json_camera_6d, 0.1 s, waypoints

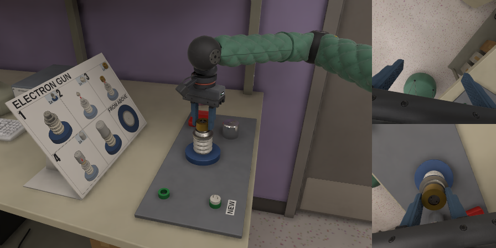R 50 -3 874, 1 87 49, -86 -25 46, 41. L -274 117 295, 2 87 49, -10 -49 87, 110. Camera 557, -2 -87 -49
{"right": {"position": [0.050, -0.003, 0.874], "rotation": [-0.517, 0.429, -0.741, -0.856, -0.245, 0.455], "gripper": 0.041}, "left": {"position": [-0.274, 0.117, 0.295], "rotation": [-0.995, 0.066, -0.081, -0.103, -0.488, 0.867], "gripper": 0.110}}

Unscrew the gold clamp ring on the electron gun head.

{"right": {"position": [0.050, -0.002, 0.874], "rotation": [0.375, 0.451, -0.810, -0.927, 0.198, -0.320], "gripper": 0.031}, "left": {"position": [-0.274, 0.117, 0.295], "rotation": [-0.995, 0.066, -0.081, -0.103, -0.489, 0.866], "gripper": 0.110}}
